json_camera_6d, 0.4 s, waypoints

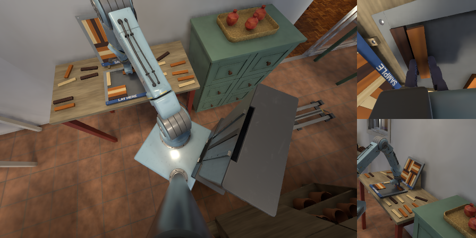R -338 -351 833, -6 19 98, 28 95 -17, 22. Camera 685, 0 -37 -93
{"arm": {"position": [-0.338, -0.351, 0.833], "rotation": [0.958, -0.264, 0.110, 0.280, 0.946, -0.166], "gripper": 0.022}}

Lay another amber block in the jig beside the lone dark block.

{"arm": {"position": [-0.334, -0.356, 0.837], "rotation": [0.958, -0.263, 0.109, 0.279, 0.946, -0.167], "gripper": 0.032}}
